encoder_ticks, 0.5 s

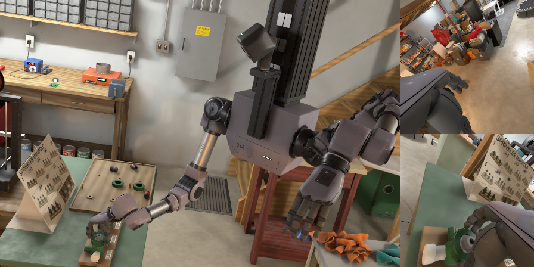R joints 13 0 76 -36 -87 85, 482 -376 85, -1 1 -100, 10 -100 -1, 67, tips 15 6 124, 24 88 126, 5 88 125, -11 40 66, -27 38 59. L joints -23 143 74 -26 44 166, 592 425 634, 0 0 -100, -100 0 0, 96, tips 15 12 123, 26 -105 124, 5 -106 125, -16 -106 122, -40 -102 103. Torso joints 792. Base. Camera 1479 728 1148, -76 -54 -36, -62 77 16
2200,2052,2917,1637,1063,3019,67,15,6,124,24,88,126,5,88,125,-11,40,66,-27,38,59,1789,3674,2885,1757,2552,3935,96,15,12,123,26,-105,124,5,-106,125,-16,-106,122,-40,-102,103,792,0,0,2048

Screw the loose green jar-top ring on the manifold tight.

2046,2175,3135,1994,1343,2358,67,15,6,124,25,88,125,5,87,125,-12,40,65,-27,38,59,1789,3674,2885,1756,2551,3935,96,15,12,123,26,-105,124,5,-106,125,-16,-106,122,-40,-102,103,792,0,0,2048
